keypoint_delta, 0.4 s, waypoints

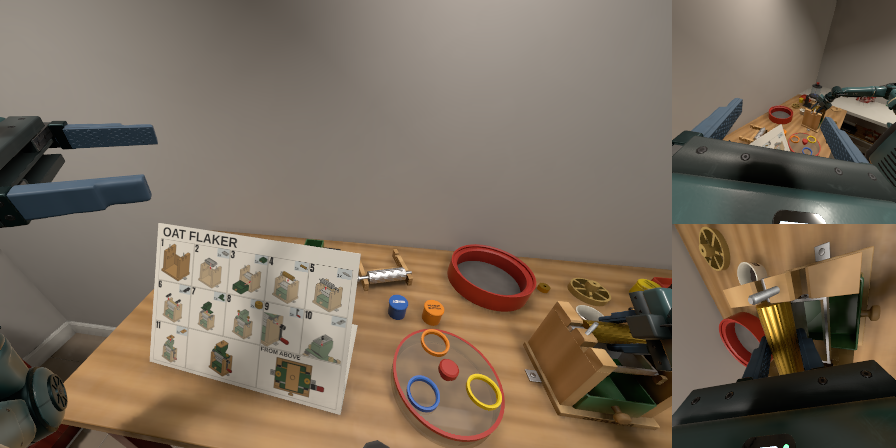R 499 419 272, 6 86 50, -12 51 -85, 35. L -190 83 239, 90 7 44, 43 12 -90, 110. Base. Camera 1436, 0 56 83, 100 0 0

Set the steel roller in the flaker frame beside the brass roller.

R501501500499493512496506490 L500500500 B500500500
